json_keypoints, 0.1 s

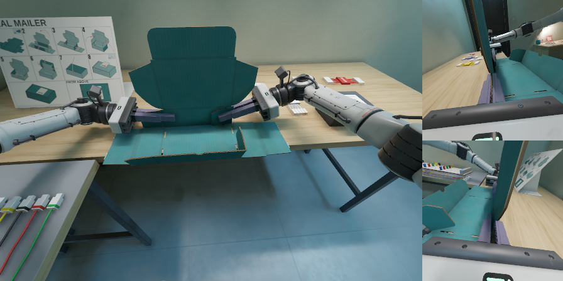R 593 -27 821, -10 93 -34, 99 11 1, 8. L 579 139 827, 10 -99 -12, -99 -10 -2, 3. Base. Head 1 46. Camera 150 1 1159, 70 1 -72, 2 -100 0
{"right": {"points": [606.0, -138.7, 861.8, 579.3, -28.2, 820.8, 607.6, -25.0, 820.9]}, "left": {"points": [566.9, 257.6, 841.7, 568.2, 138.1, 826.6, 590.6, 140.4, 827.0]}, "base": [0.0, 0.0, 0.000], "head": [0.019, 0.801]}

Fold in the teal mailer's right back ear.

{"right": {"points": [607.5, -138.7, 861.7, 561.4, -30.1, 820.9, 629.6, -22.9, 820.7]}, "left": {"points": [566.2, 257.2, 840.2, 568.4, 137.8, 824.8, 588.3, 139.7, 825.4]}, "head": [0.021, 0.799]}
